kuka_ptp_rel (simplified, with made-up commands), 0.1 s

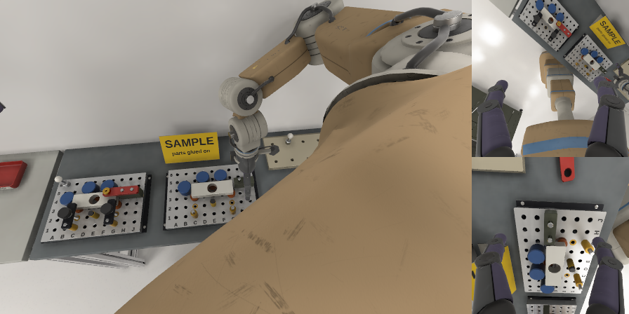R joints 61 48 -100 120 -71 -33 21, 230 -289 107, 0 -1 -100, -73 68 0, 126, tips 0 -75 146, 0 73 147. L joints 147 -9 -135 74 -50 68 -95, 402 77 527, 0 0 -100, 0 -100 0, 126, tips 0 75 146, 0 -74 147. Torso joints 670. Base. Head -49 60. Camera 59 -52 723, 33 -37 -87, -75 -66 0

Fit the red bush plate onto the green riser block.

R: PTP_REL {A1 -0.15, A2 0.96, A3 -0.12, A4 0.94, A5 0.13, A6 -0.33, A7 -0.51}
R: GRIP(108.9)
R: SET_thumb({thumb_x 0.0, thumb_y 2.8, thumb_z 0.0})
R: SET_index({index_x 0.0, index_y -3.0, index_z 0.5})
